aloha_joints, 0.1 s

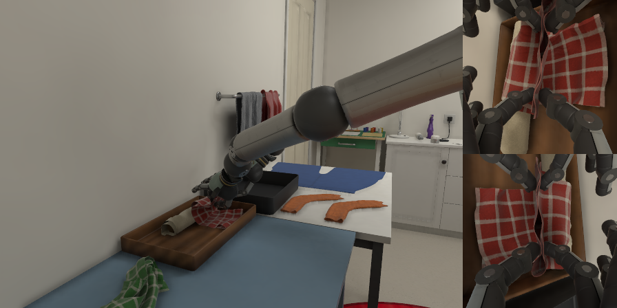R joints 68 28 -92 60 -24 0 106, 774 -109 97, 54 46 -70, 79 0 61, 0, tips 0 -8 146, 23 77 145, 0 9 149, -23 78 145. L joints 67 12 -91 50 -25 -7 109, 778 -17 91, 55 -45 -70, -79 -1 -61, 0, tips 0 7 146, 23 -78 145, 0 -10 148, -23 -78 145. Torso joints 807. Camera 283 869 448, 43 -88 -19, -90 -44 0
[1.168, 0.214, -1.597, 0.878, -0.430, -0.124, 1.897, 0.00, 0.000, 0.007, 0.146, 0.023, -0.078, 0.145, 0.000, -0.010, 0.148, -0.023, -0.078, 0.145, 1.183, 0.489, -1.612, 1.040, -0.423, -0.008, 1.852, 0.00, 0.000, -0.008, 0.146, 0.023, 0.077, 0.145, 0.000, 0.009, 0.149, -0.023, 0.078, 0.145, 0.807]

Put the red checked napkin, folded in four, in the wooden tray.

[1.164, 0.205, -1.586, 0.854, -0.489, -0.097, 1.916, 0.00, 0.000, -0.006, 0.140, 0.023, -0.078, 0.145, 0.000, 0.009, 0.139, -0.023, -0.078, 0.145, 1.180, 0.472, -1.608, 1.017, -0.478, 0.015, 1.877, 0.00, 0.000, 0.005, 0.140, 0.023, 0.077, 0.145, 0.000, -0.014, 0.138, -0.023, 0.078, 0.145, 0.807]
